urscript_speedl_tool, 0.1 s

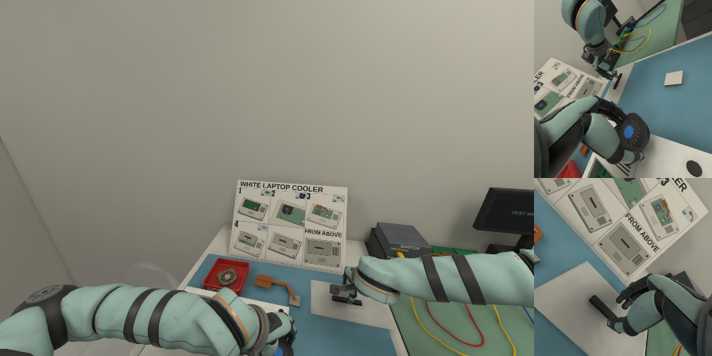R 224 493 375, 0 100 2, 22 -1 98, 24, tips 13 21 104, 18 58 105, 3 57 105. L 16 464 231, 0 100 0, -73 0 -68, 50, tips 13 -8 104, 18 -71 105, 4 -71 105. Base. Camera 541, 0 35 94, 100 1 0

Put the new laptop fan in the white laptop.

speedl(in_tool([0.000, 0.000, 0.000, 0.00, 0.00, 0.00]), a=5) # right
rq_move(181) # right
set_thumb([0.000, 0.000, 0.000]) # right
set_index([0.000, 0.000, 0.000]) # right
set_middle([0.000, 0.000, 0.000]) # right
speedl(in_tool([-0.133, 0.071, 0.005, 0.01, 0.00, 0.67]), a=5) # left
rq_move(143) # left
set_thumb([0.011, 0.003, 0.010]) # left
set_index([0.000, 0.000, 0.000]) # left
set_middle([-0.012, 0.001, 0.008]) # left
set_base([0.000, 0.000, 0.00])
